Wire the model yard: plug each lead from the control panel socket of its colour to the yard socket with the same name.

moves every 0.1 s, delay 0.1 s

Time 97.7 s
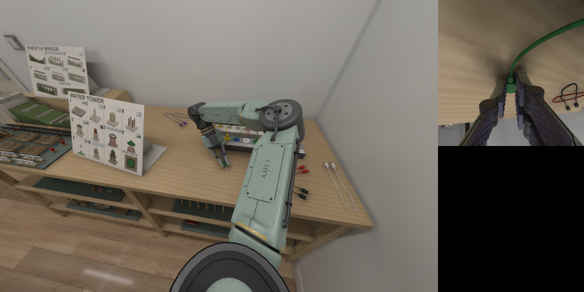C543 R506627357543579456588474540011e540554322

R507451505503501502500
R518444511509502506500
R530446519514503509500
R539456525519504511500e534478465
R544467529522504512500e541493464
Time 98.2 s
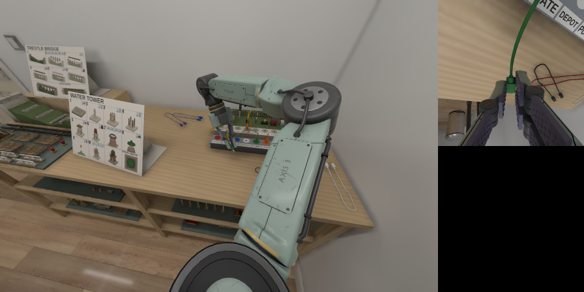C543 R515603363533589468592477533011e546541313

R546481529524505511500e547510466
R546492529525505510500e546519468
R547499530526506510500e544522466
R547502531527507509500e541530468
R544503530527507508500e537532467
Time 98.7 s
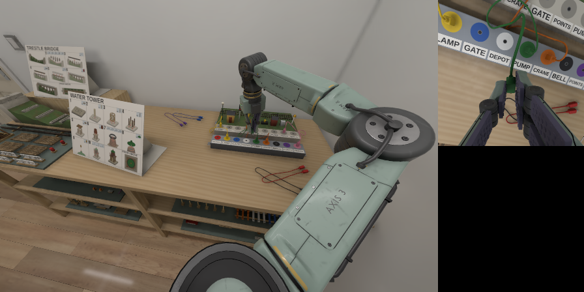C543 R539595379513599508598486516011e569545295

R544504530527507507500e531529468
R544503530527508506500e527527467
R544504531528509505500
R542505531528509504500
R542506531528509503500
